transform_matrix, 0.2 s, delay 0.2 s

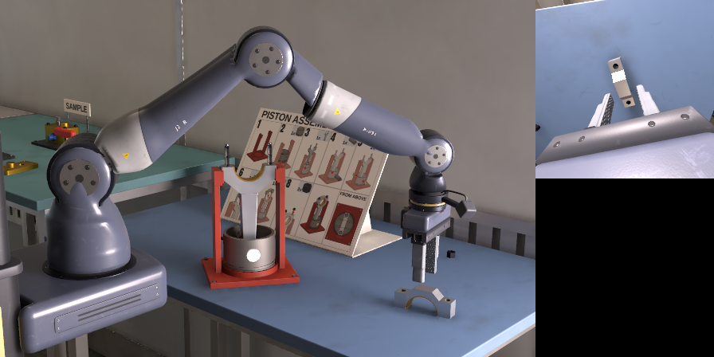R 508 -406 79, 1 0 -100, -98 -19 -1, 44. Base. Camera -734 -1214 624, 69 68 -25, 70 -72 0
matrix: 0.190 -0.982 0.007 0.508 -0.982 -0.190 0.003 -0.406 -0.002 -0.007 -1.000 0.079; gripper: 0.044
base: 0.000 0.000 0.000

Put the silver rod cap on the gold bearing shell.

matrix: 0.208 -0.978 0.007 0.512 -0.978 -0.208 0.003 -0.406 -0.001 -0.007 -1.000 0.051
